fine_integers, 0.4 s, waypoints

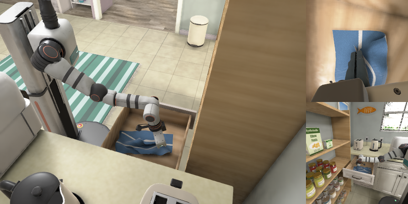R 594 -271 758, 26 2 -97, 27 -96 5, 1. Camera 581 -949 1699, -4 71 -70, 100 8 3
59412,-27078,75828,30710,4308,4098,141

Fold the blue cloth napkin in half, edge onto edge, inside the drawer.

59790,-28300,79043,30941,2761,4629,0
